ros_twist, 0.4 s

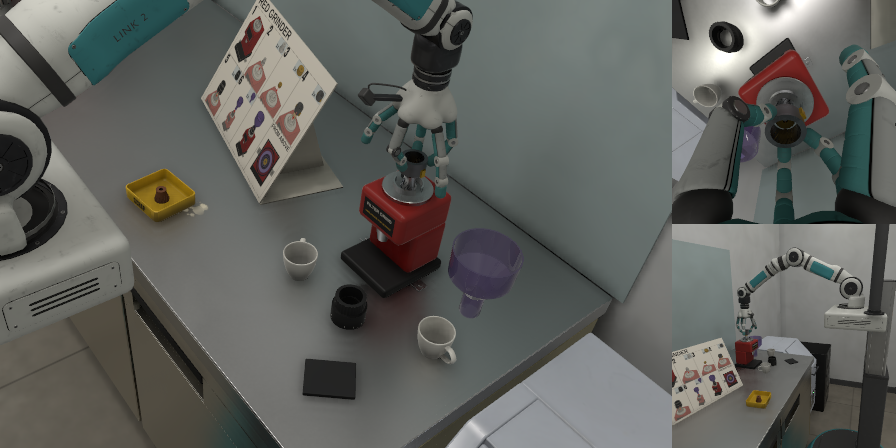R 729 16 253, 0 0 -100, 100 6 0, 42, tips 0 -27 147, 90 -29 144, 18 25 147, -17 24 146, -88 -29 145. Base. Camera -45 -662 975, 50 56 -66, 79 -60 9

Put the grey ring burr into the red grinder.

twist: {linear: {x: 0.000, y: 0.001, z: -0.047}, angular: {x: 0.00, y: 0.00, z: 0.00}}
gripper: {position: 0.027}
thumb: {thumb_x: 0.000, thumb_y: 0.000, thumb_z: 0.000}
index: {index_x: 0.000, index_y: 0.000, index_z: 0.000}
middle: {middle_x: 0.000, middle_y: 0.000, middle_z: 0.000}
ring: {ring_x: 0.000, ring_y: 0.000, ring_z: 0.000}
little: {little_x: 0.000, little_y: 0.000, little_z: 0.000}
cmd_vel: {linear: {x: 0.000, y: 0.000}, angular: {z: 0.000}}
